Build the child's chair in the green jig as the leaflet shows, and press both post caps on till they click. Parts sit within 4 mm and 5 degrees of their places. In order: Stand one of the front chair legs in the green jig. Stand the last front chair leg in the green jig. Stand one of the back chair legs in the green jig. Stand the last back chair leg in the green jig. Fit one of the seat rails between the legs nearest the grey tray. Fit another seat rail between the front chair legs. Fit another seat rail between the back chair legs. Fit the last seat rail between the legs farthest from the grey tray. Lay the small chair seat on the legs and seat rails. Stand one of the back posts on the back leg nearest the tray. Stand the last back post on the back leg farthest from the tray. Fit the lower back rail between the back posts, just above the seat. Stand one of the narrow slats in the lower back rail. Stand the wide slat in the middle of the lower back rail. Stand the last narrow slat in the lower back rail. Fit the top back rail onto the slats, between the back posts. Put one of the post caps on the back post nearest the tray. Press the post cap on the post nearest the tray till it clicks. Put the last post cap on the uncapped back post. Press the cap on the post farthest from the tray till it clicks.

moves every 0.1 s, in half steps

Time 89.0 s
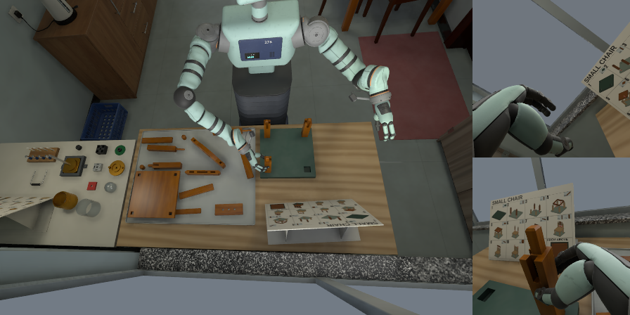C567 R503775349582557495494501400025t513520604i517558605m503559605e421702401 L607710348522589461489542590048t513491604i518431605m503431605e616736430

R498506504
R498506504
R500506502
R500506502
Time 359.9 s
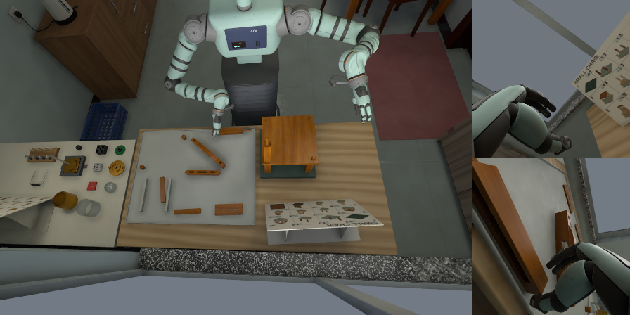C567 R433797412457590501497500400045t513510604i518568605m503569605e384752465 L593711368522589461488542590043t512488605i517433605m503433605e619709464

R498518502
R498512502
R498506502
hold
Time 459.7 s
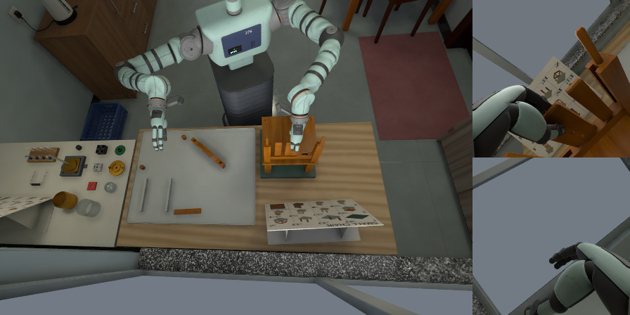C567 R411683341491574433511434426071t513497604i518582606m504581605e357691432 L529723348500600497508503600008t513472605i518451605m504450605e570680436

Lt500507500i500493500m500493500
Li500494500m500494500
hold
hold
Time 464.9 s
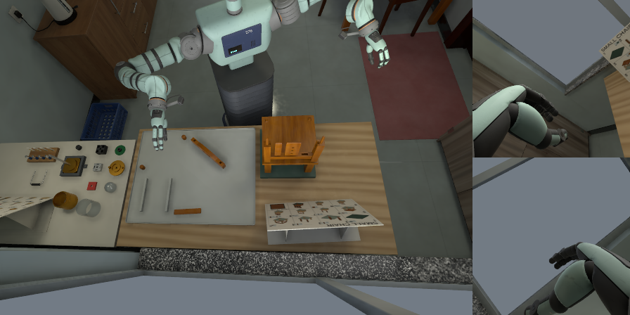C567 R411683341491574433511434426071t513497604i518582606m504581605e358691432 L613697414527592471457538582023t513478605i517443605m504443605e606671518

L538566471497498490500
L529552478497498492500
L520536485
L513524490499500496500e502498484
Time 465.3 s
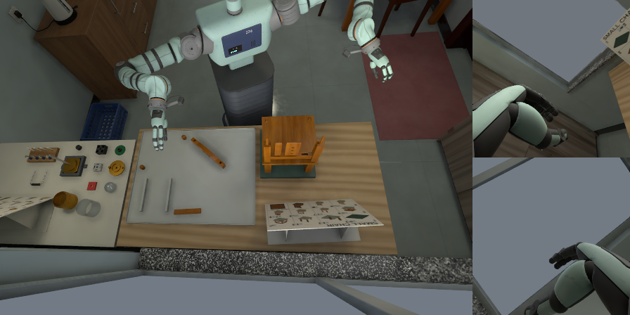C567 R411683341491574433511434426071t513497604i518582606m504581605e358691432 L620710408533590471458542581023t513478605i517443605m504443605e608672513

L506510497
hold
hold
hold
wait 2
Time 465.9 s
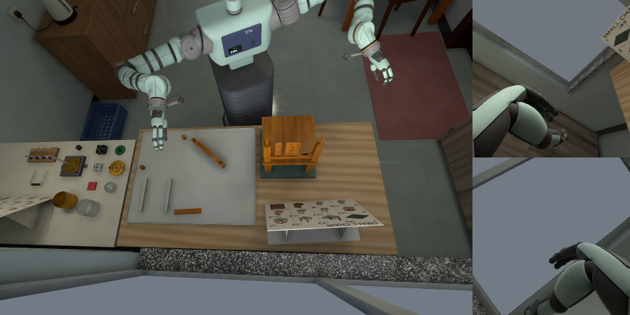C567 R411683341491574433511434426071t513497604i518582606m504581605e358691432 L621712407534589471459543581023t513478605i517443605m504443605e608672512

L498498500
hold
L498496502
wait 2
L500498502
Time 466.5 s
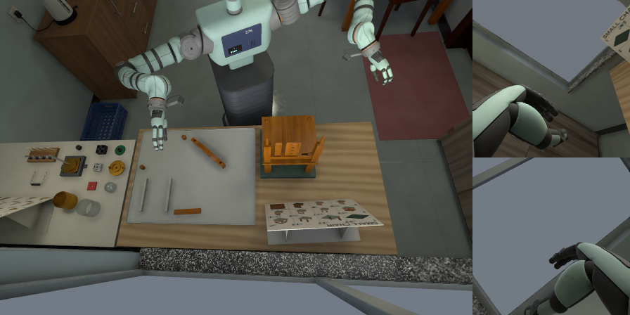C567 R411683341491574433511434426071t513497604i518582606m504581605e358691432 L620712407534589471459543581023t513478605i517443605m504443605e608672512

R500508502e501514496 L500510502e503516496
R500526500e501530494 L500526500e504538497
R500542498e501542494 L500542500e504554497
R500550498502500500500e501550496 L500550498e504558497
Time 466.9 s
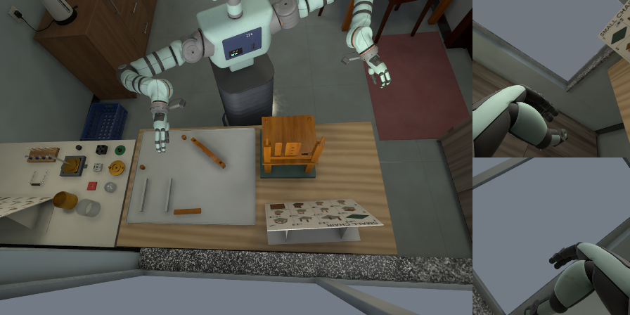C567 R411690340491574433511434426071t513497604i518582606m504581605e358697431 L620718407534589471459542581023t513478605i517443605m504443605e609679511

R500552500e499554496 L500552500500500500500e504556497
R499544504e499554494 L499544504e504550499
R497532506e501548494 L499532506e502540500
R497526506498500500500e501546494 L499526506e500534500
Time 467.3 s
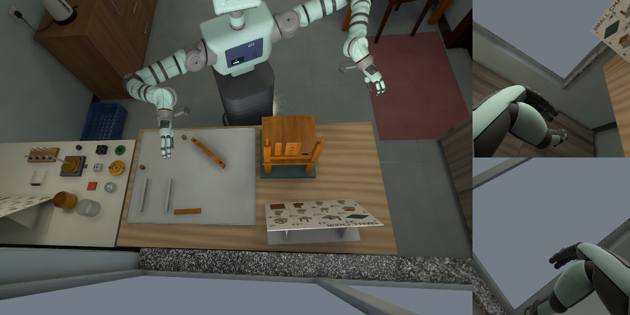C567 R411700340491574434511435425071t513497604i518582606m504581605e357709430 L621729407534589471459542581023t513478605i517443605m504443605e609690512

R497518508e501546490 L499518504e498532500
Re503528492 L497504504e498520502
R499496504 L497494504
L499492504498500500500
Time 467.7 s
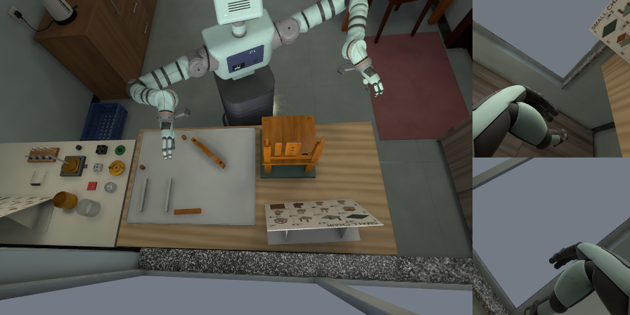C567 R411703340491574433511434426071t513497604i518582606m504581605e358715429 L620731407534589471459542581023t513478605i517443605m504443605e609694512

hold
hold
R499516494502500498500t500503500i500499500m500497500
R498534484508502499500t500509500i500493500m500492500
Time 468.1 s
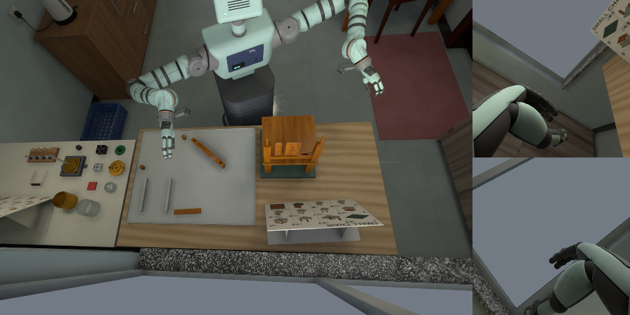C567 R411704340492574434510434425070t513498604i518581606m504581605e358716429 L620731407534589470459543580023t513478605i517443605m504443605e609693512

R498554473514502498500t500512500i500490500m500488500
R497570465519502496500t500511500i500490500m500489500
R495586459521502497500t500505500i500492500m500495500
R494596455525502497500t500503500i500497500m500497500 L500498502
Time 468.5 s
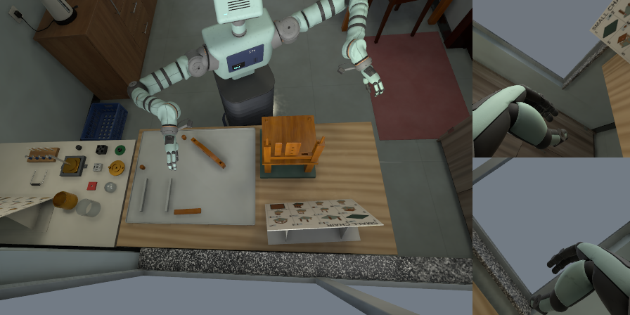C567 R410720333492583444508445417047t513509605i518570606m504569605e359717426 L620731407534589470459543580023t513478605i517443605m504443605e609693512

R496600453525500495500t500499500i500502500m500499500
R496600451525502495500t500505500i500499500m500497500
R496600451525502495500t500501500m500499500
R498598453525502495500t500503500i500498500
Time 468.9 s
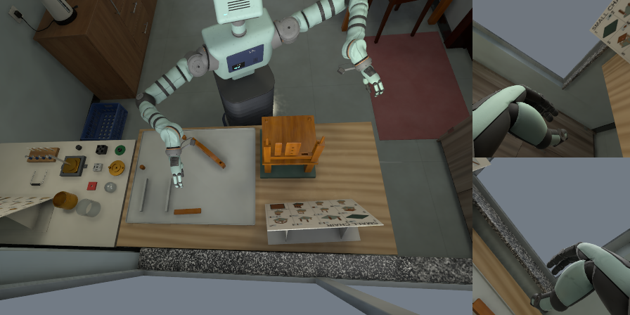C567 R410743322494592462505462408043t513512605i518569606m504567605e365728417 L620731407534589470459543581023t513478605i517443605m504443605e609693512

R498600453525502495500t500499500i500498500
R496600451525502497500
R496600451525502497500
R498600451525502495500
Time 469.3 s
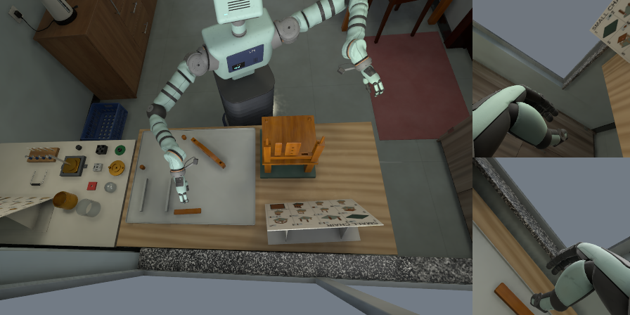C567 R409763313497598479503479402043t513511605i518568606m504567605e376738408 L620731407534589470459543580023t513478605i517443605m504443605e609693513

R496596453523502497500
R496592457521502497500
R498580467514502498500
R500566482510502499500
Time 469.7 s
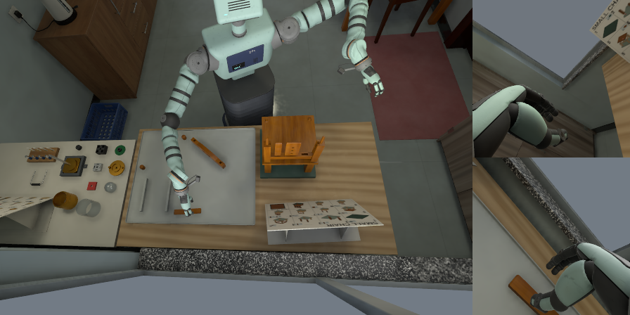C567 R409787302500600498501498400043t513511605i518567606m504567605e392743399 L620731407534589470459543581023t513478605i517443605m504443605e609693513

R499546492
R500530500
R499514504
hold
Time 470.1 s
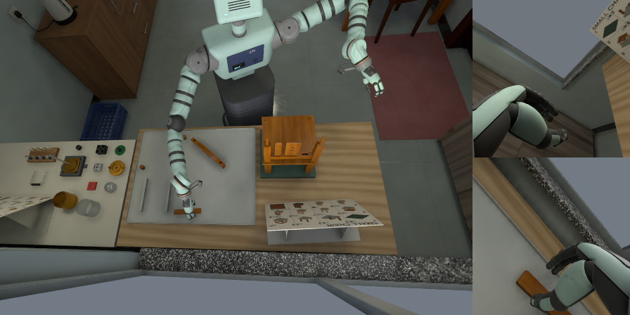C567 R409795301500600500501500400043t513511605i518567606m504567605e396745397 L620731407534589470459543580023t513478605i517443605m504443605e609693513

R500498502
hold
hold
hold
hold
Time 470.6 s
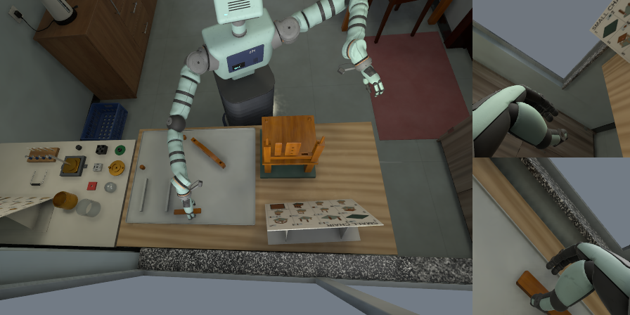C567 R409795301500600500501500400043t513511605i518567606m504567605e397745397 L621731407534589470459543580023t513478605i517443605m504443605e609693513

R496496503
hold
hold
hold
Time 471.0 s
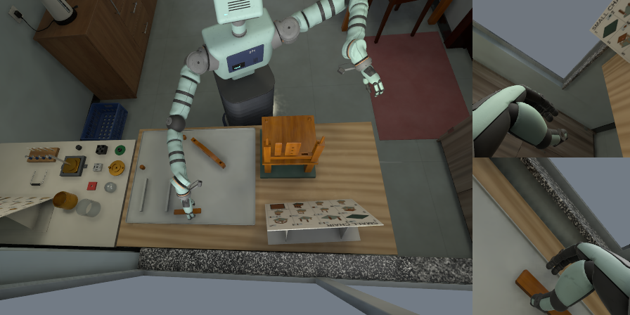C567 R408795301500600500501500400043t513511605i518567606m504567605e396745397 L620731407534589470459543580023t513478605i517443605m504443605e609693513

R499510504
R501522504
R502526502
R502524502
